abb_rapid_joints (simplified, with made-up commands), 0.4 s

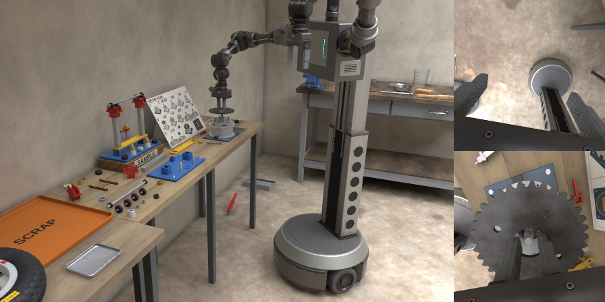R joints 80 54 -105 95 -67 -7 90, 487 -412 167, 1 1 -100, 65 -76 0, 22. L joints -27 140 38 112 -72 39 146, 449 373 541, 0 0 -100, 0 -100 0, 110. Torso joints 905. Base. Camera 1288 1807 785, -33 -88 -35, -94 35 0
T_ROB_R: MoveAbsJ [80.5,53.7,-104.5,94.9,-67.4,-7.3,90.1], v10, fine, tool0;
T_ROB_R: g_MoveTo 22.4;
T_ROB_L: MoveAbsJ [-26.9,139.5,38.5,111.7,-71.5,39.2,146.5], v10, fine, tool0;
T_ROB_L: g_MoveTo 110.0;
Set_torso [904.9];
Set_base [0.0,0.0,0.0];

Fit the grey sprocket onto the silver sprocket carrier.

T_ROB_R: MoveAbsJ [76.1,52.0,-105.0,90.8,-63.2,-8.7,87.4], v100, fine, tool0;
T_ROB_R: g_MoveTo 32.0;
T_ROB_L: MoveAbsJ [-26.8,139.3,38.4,111.9,-71.6,39.1,146.5], v10, fine, tool0;
Set_base [-0.1,0.0,0.0];
